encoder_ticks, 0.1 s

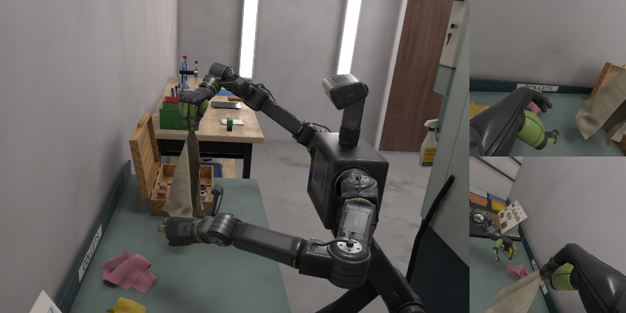R joints 118 29 -82 82 -75 59 -165, 529 7 404, 15 28 -95, 65 70 31, 0, tips 16 45 124, 23 50 126, 6 45 124, -10 43 56, -22 42 51. L joints 77 70 -78 99 -64 30 -150, 545 225 174, 5 -82 -58, -100 -2 -5, 44, tips 15 -17 124, 24 -76 126, 6 -76 126, -10 -40 66, -21 -39 59. Torso joints 396. Base. Camera 484 1286 792, -7 -93 -35, -100 5 7
3394,2374,1111,2983,1199,2714,168,0,16,45,124,23,50,126,6,45,124,-10,43,56,-22,42,51,2924,2849,1160,3179,1322,2392,345,44,15,-17,124,24,-76,126,6,-76,126,-10,-40,66,-21,-39,59,396,0,0,2048

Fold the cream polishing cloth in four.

3394,2374,1111,2983,1200,2714,167,0,19,75,108,19,33,118,4,33,116,-10,43,56,-22,41,51,2924,2849,1160,3179,1322,2392,345,44,15,-17,124,24,-77,125,6,-76,126,-10,-40,65,-21,-39,59,396,0,0,2048
